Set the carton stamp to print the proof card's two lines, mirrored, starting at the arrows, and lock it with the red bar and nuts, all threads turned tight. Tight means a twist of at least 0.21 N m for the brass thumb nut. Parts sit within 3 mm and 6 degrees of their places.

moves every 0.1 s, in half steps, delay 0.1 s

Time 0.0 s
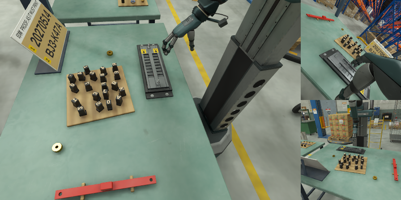C553 R533608398500600499403500475096t515488623i521606624m504606625e518479398

hold
Rm500498500
Ri498500500m500481499
Ri496500500m500456485
Ri495500500m501444462
Rm502458456
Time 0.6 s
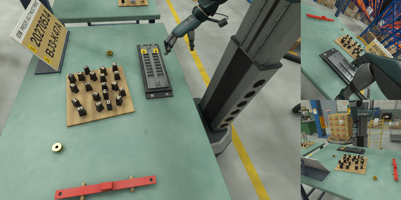C553 R533608398500600499403500475087t515488623i518605624m504574618e518479398

Ri498500500m502481468
hold
Rm501498493
Rt500501500i499499500m500500495
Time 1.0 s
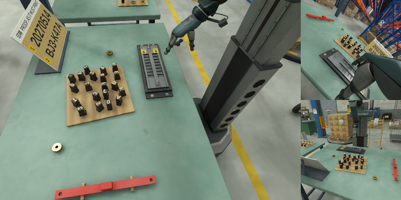C553 R533608398500600499403500475072t515488623i516605624m506544579e518479398

R485498499501502497500t500511501i499489501
R461494498502502493500t500514501
R432488497503504489500t500515501i500486501
R404484496505506484500t500513500i500487500
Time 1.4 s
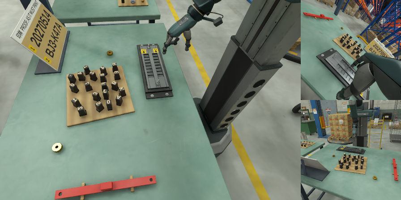C553 R528608397504600501403504476055t515499624i515595625m506544575e519474399

R387482495504506480500t500513500i500487500
R378480494505506477500t500513500i500489500
R376478494505506477500t500512500i500488500
R377478496505506477500t500510500i500488500
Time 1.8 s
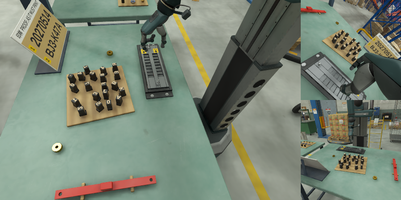C553 R503604396519598503404519481032t515514624i515579625m506544574e524460404

R379480496504504480500t500508500i500495500
R380482495504502480500t500502500i500496500
R380484495503502478500t500502500i500498500
R380482495503504478500i500496500
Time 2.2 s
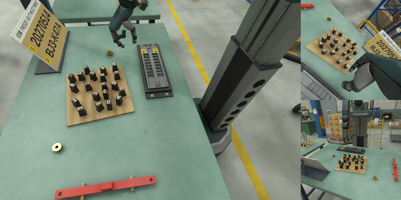C553 R477599395535594506408535484020t515522624i515571625m506544574e524460406

R391484496503502482500t501506499i501492499m500500498
R408486496501502485500t500503499i500497499m500500499
R432488497503502489500t500501500i500501500m500500501
R455492498500500494500m500500501
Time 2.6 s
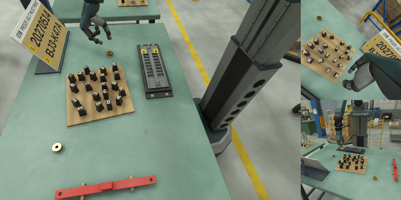C553 R456596394548588507413548487014t516526624i516566625m506544573e518472407

R477496499501500497500
R492498501500500500500
hold
hold
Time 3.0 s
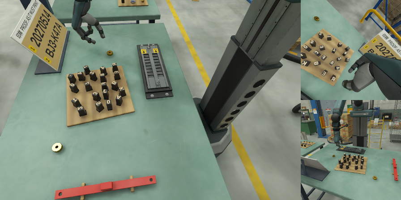C553 R451595394550587507414550487016t515525624i516568625m506544574e516478407

hold
R499510498498514501500t500498500i500503500
R501522496495532504500
R499536492491552505500
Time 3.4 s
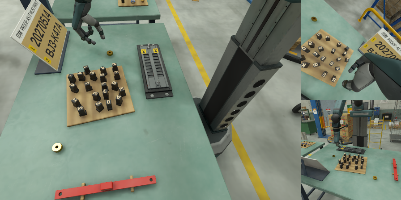C553 R451597393549587503413550493018t515524624i516570625m506544574e516478407

R501544489489566506500
R503546491489568506500
R503544491489562506500
R502534493491548505500
